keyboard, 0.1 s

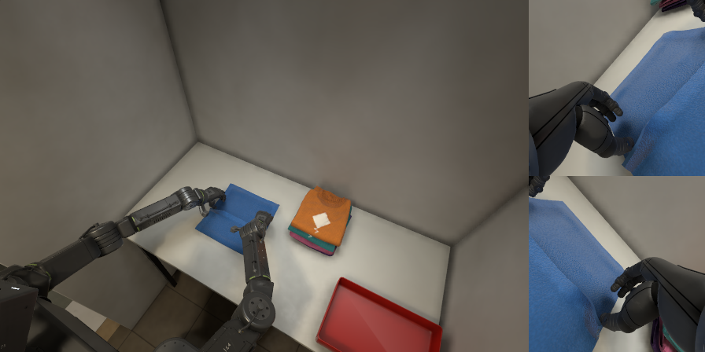R -25 1021 559, 4 99 13, 30 -14 94, 33, tips 13 17 105, 18 62 105, 3 62 105, -11 62 103, -23 64 92. L -206 1021 665, 9 99 11, -65 14 -74, 32, tips 13 -17 104, 17 -62 105, 3 -62 105, -10 -62 102, -23 -64 92. Base. Camera 1069, -1 78 62, 100 1 0

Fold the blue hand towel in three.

R> a1 r1 s1 L> a1 r1 s1 x1 B 3 0 0.0
